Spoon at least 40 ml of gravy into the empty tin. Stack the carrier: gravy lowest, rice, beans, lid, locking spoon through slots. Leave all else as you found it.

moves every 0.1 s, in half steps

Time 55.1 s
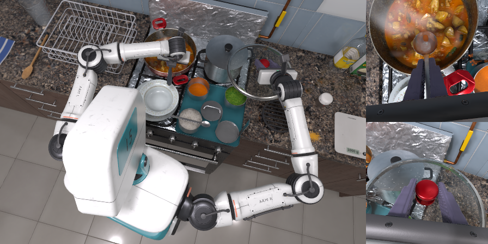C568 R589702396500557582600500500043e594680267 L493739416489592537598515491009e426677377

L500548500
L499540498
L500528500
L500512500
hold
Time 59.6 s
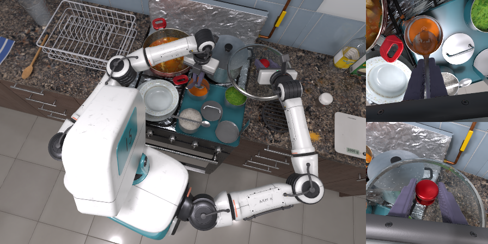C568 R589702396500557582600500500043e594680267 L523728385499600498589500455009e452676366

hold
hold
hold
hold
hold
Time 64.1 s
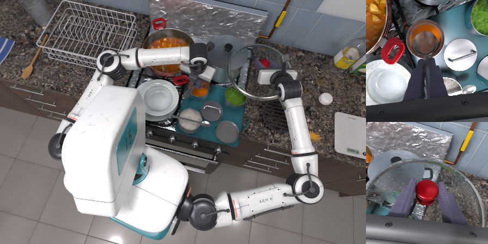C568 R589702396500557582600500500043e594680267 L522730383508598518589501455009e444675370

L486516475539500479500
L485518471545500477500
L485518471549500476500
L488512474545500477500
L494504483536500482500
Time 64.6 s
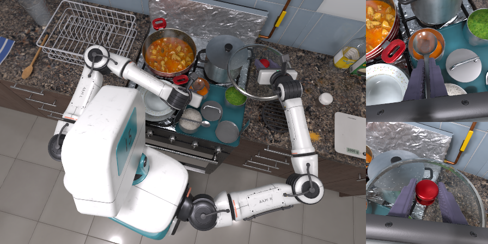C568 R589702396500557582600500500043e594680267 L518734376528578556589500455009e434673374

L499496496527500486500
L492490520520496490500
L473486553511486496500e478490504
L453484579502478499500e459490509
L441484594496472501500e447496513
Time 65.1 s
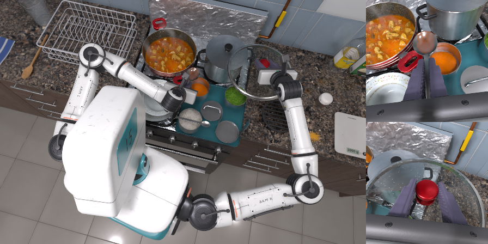C568 R589702396500557582600500500043e594680267 L511732389524570567594500466009e430671375

L434484599493470505500e449500513
L433484595485470510500e456496508
L435488588474474516500e472496504
L440494580460478525500
L454514560456484525500
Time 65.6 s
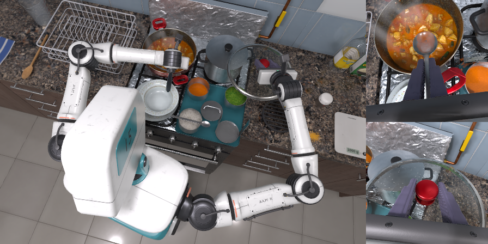C568 R589702396500557582600500500043e594680267 L494729413496587550599510489009e421671376

L480542531466490517500
L495560515482494509500
L500558504
L500550500500500500500
L499540498
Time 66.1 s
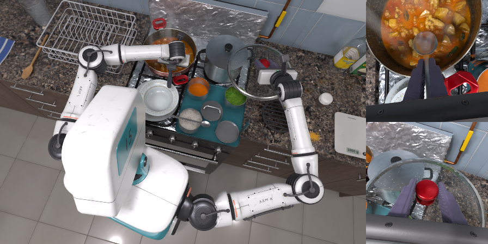C568 R589702396500557582600500500043e594680267 L493744416489592538598515491009e426678377

L499528498
L500512500
L500502500
hold
hold
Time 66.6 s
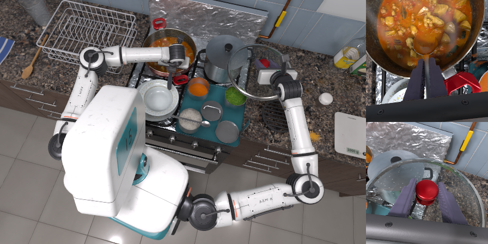C568 R589702396500557582600500500043e594680267 L493747416489592538598515491010e426680378

hold
hold
hold
hold
hold
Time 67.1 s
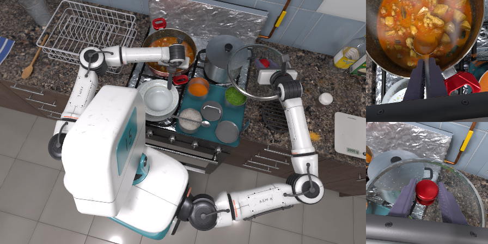C568 R589702396500557582600500500043e594680267 L493747416489592538598515491010e426680378

hold
hold
L496478489527498492500
L494458479556496484500
L494456483568498477500
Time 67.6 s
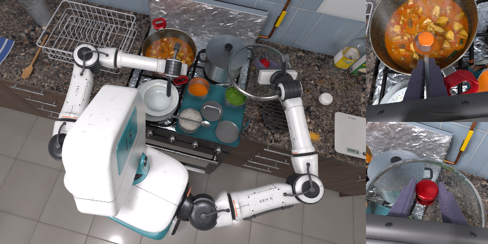C568 R589702396500557582600500500043e594680267 L492741414496578562600509496009e422677378

L499464492566500477500
L505468490543504484500
L512470485519508493500
L515480482504508499500
L518492480500508500500
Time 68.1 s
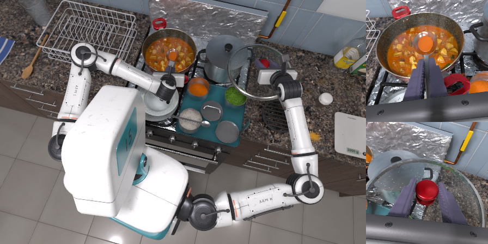C568 R589702396500557582600500500043e594680267 L495734410507559580600500492009e421674377

L518498480500508500500
L518498480500508500500e511492496
L518498480500508500500
L523496475500510500500
L535498457500516500500
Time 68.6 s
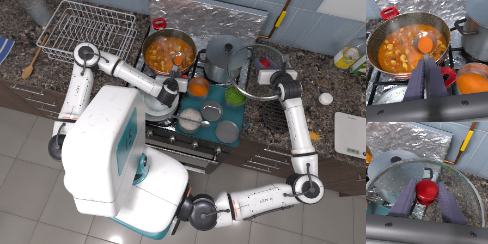C568 R589702396500557582600500500043e594680267 L501734404514559579598500483009e423673376

L549500437498522501500
L561500418498526501500
L568500407494530502500e546492485
L563498412483528506500e535486485
L552494427468524512500
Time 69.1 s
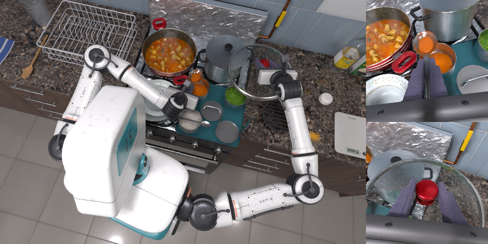C568 R589702396500557582600500500043e594680267 L518734382530567568591501459009e434671373

L530490459456514519500
L508486488450504525500
L503484507448500526500
L507486514450500525500
L509488518453500522500
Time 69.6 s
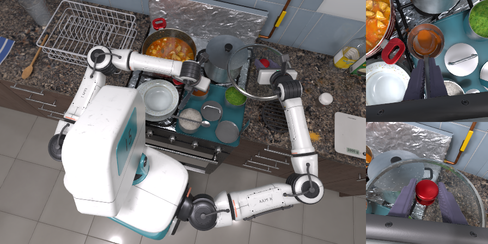C568 R589702396500557582600500500043e594680267 L521731381512596526589501455009e437672372

L510486520458500520500
L508486521464500518500
L508488516471500515500
L504492511482500509500
hold
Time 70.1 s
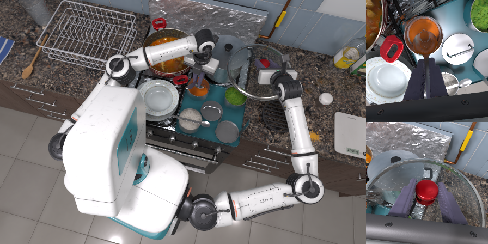C568 R589702396500557582600500500043e594680267 L523728385500600498589500455009e452675365

hold
L498498501501500502500
hold
hold
hold
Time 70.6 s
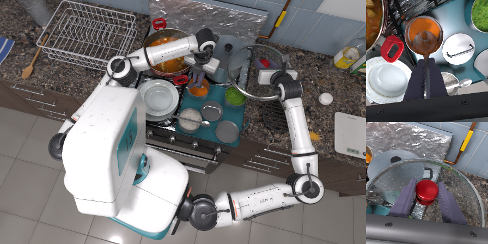C568 R589702396500557582600500500043e594680267 L523728385499600499589501455009e453675365

hold
hold
hold
hold
hold
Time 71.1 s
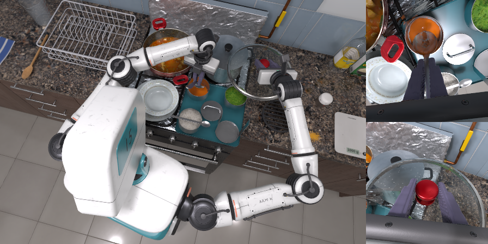C568 R589702396500557582600500500043e594680267 L523728385499600499589500455009e453674365

hold
L497498499502500499500
L496504495511500494500
L494508489521500488500
L489512483530500484500
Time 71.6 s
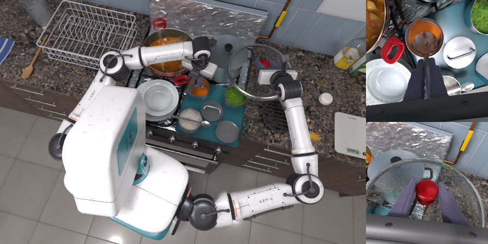C568 R589702396500557582600500500043e594680267 L522729384505599511589500455009e447674368

L488516479536500482500
L488518474539500479500
L485518471545500477500
L485516471549500476500
L488512474545500477500
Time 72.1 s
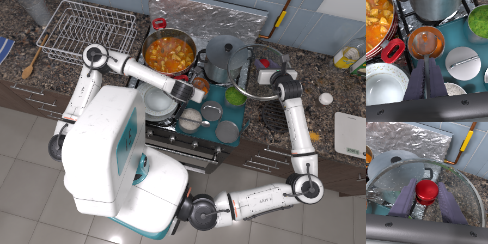C568 R589702396500557582600500500043e594680267 L519734377525583550589500455009e434670373

L493504486535500480500
L497498499527500486500
L491492521518496491500
L472486551509486497500
L453482579502476499500
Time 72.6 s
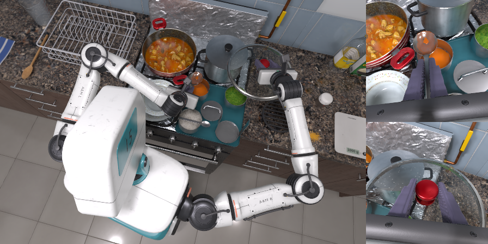C568 R589702396500557582600500500043e594680267 L514732384528569567592500462009e432669373

L441482594498472501500
L436484598493470505500
L434484597485470510500
L435488590474474516500e469494503
L439494578460478525500
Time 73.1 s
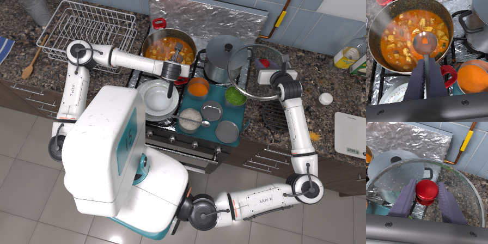C568 R589702396500557582600500500043e594680267 L497729410503581558599506487009e420668376

L453512558456484525500
L480544531466490517500
L496560517482496509500
L500558504
L500550500500500500500
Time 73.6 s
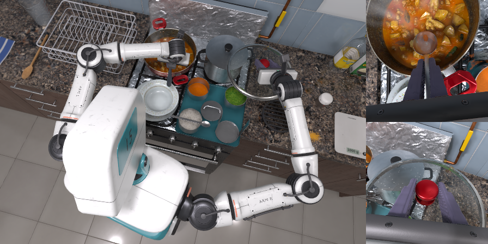C568 R589702396500557582600500500043e594680267 L493740416490592538598515491009e426675376

L499542498
L502528499
hold
hold
L497498499
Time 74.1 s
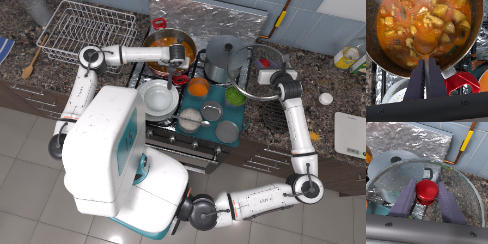C568 R589702396500557582600500500043e594681267 L493747416490592538598515491009e426678377

hold
hold
hold
hold
hold
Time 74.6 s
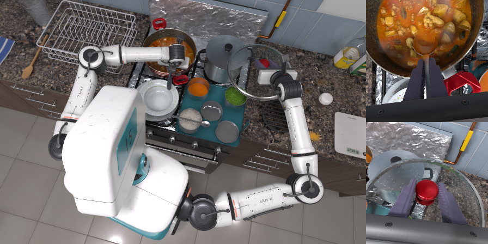C568 R589702396500557582600500500043e594681267 L493747416490592538598515491009e426678377

hold
L498478488527498492500
L495458481556496484500
L494456483568496477500
L498464490566500476500
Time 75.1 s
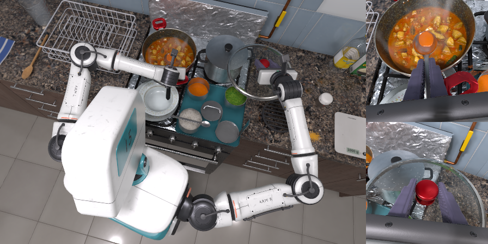C568 R589702396500557582600500500043e594681267 L492739414499570571600504497009e421673377

L505470490543504484500
L512470485519508493500
L515478482506508498500
L516490481500508500500
L518498480500508500500
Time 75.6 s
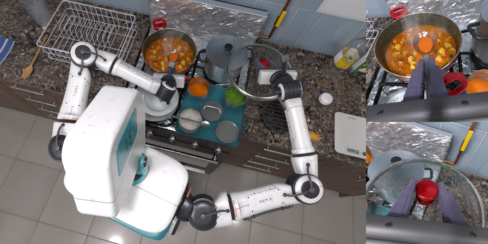C568 R589702396500557582600500500043e594681267 L495734410508559580600500490009e421671376

L520500480500508500500
L520498480500508500500
L523498475500510500500e515492494
L533498458500514500500e521492494
L547498438498520501500e531492491
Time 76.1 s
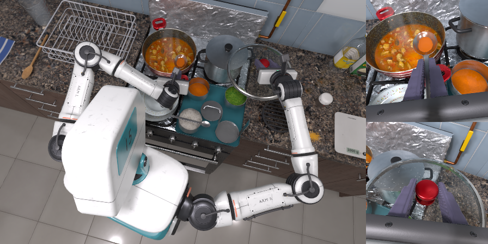C568 R589702396500557582600500500043e594680267 L503734401517559579598500479009e425670375

L563500417496528501500
L570500406494532502500
L563498412483530506500
L551494430469524514500
L528490462458512520500
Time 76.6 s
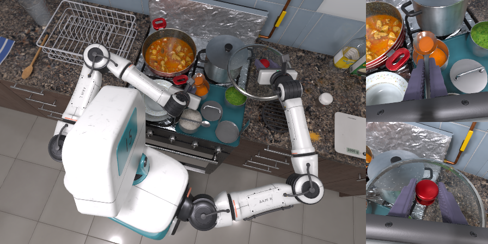C568 R589702396500557582600500500043e594680267 L519733380529574561590501456009e434669372

L508486488451504523500
L505486507447500524500
L507486514448500526500
L509486518453502524500
L510484520458500520500
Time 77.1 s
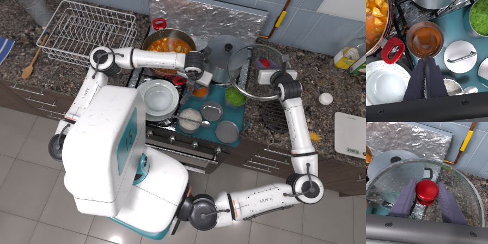C568 R589702396500557582600500500043e594680267 L522730382509598518589500455009e439671371

L509486518464500518500
L506488515471500515500
L504492511482500509500
L502496506493500505500
L499498503
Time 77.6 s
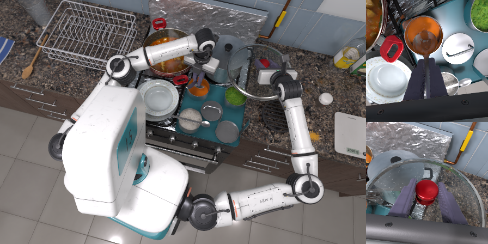C568 R589702396500557582600500500043e594680267 L523728385499600498589500455009e452674365

hold
hold
hold
hold
hold
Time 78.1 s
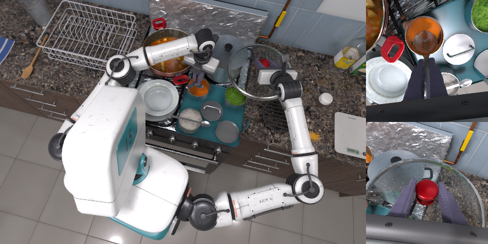C568 R589702396500557582600500500043e594680267 L523728385499600499589500455009e452674365

hold
hold
hold
hold
hold
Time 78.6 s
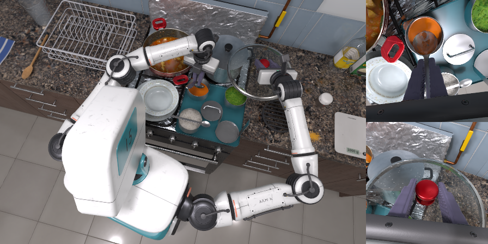C568 R589702396500557582600500500043e594680267 L523728385499600499589500455009e452674365

hold
hold
hold
hold
hold
